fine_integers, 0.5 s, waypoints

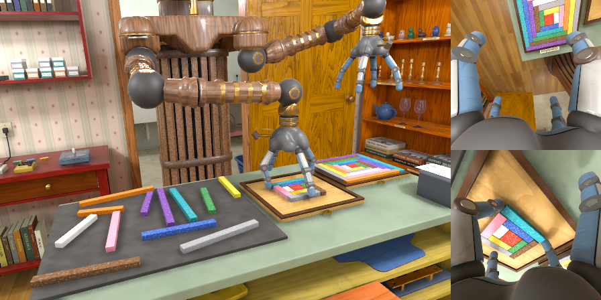R 604 141 32, 0 0 -100, -4 100 0, 122, tips 0 -71 179, 127 0 171, 0 71 179, -126 0 171. L 465 553 297, 0 0 -100, 57 -82 0, 195, tips 0 110 179, 110 0 179, 0 -110 179, -110 0 179. Camera 1461 -349 418, -91 30 -27, 32 95 -4
60410,14067,3206,-587,31378,7,12227,0,-7090,17891,12701,2,17113,4,7097,17889,-12635,3,17139,46494,55302,29735,29959,9398,-14,19540,0,10974,17884,10978,3,17881,-2,-10967,17887,-10982,4,17879

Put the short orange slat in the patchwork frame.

60413,13405,5946,-423,31448,-14,13376,0,-7741,17893,14175,2,16114,4,7666,17890,-14106,2,16141,46473,55219,29756,29948,9421,-10,19540,0,10974,17884,10978,3,17881,-2,-10967,17887,-10982,4,17879
